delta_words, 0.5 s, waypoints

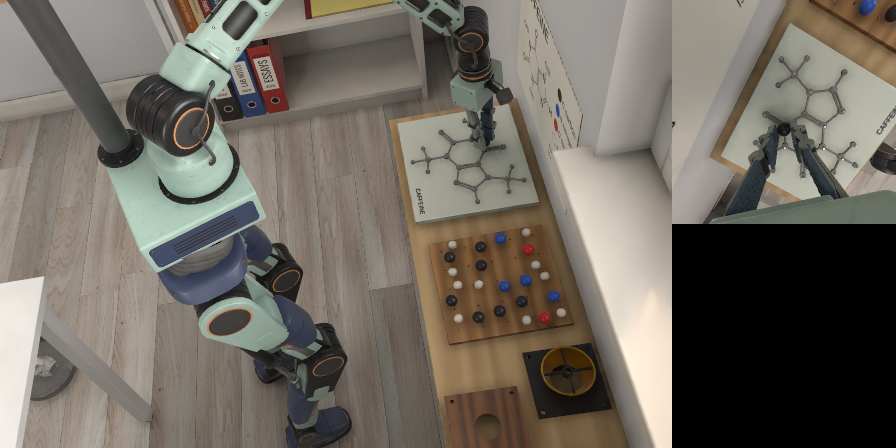R 122 1199 1024, 8 99 -6, -64 1 -77, 21. Base. Camera 1260, -13 81 57, 99 16 0

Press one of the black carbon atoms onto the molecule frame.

R left 3 down 25 near 2 tipaway 0 close 21 B500500500
